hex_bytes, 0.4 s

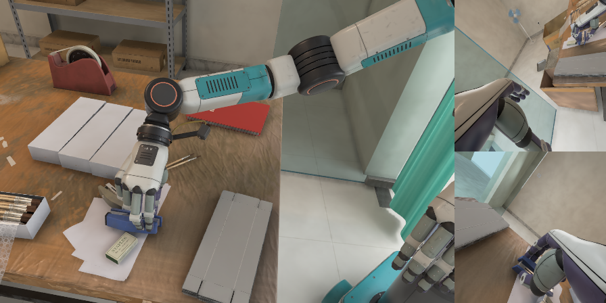R -106 492 389, -6 96 -29, -14 -29 -95, 26, tips 16 26 121, 23 66 122, 7 68 122, -8 29 71, -17 30 62. L 294 357 259, 0 100 0, 80 0 60, 93, tips 15 10 122, 21 -103 119, 4 -105 123, -13 -106 119, -28 -101 98. Camera 525, 5 64 77, 100 -8 0

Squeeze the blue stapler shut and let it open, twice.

9937987D04407D2805E1E80080080080280D8008008008008027F67DE7FF8017DF800800800800800800000800800800800800800800800800800800800800800800
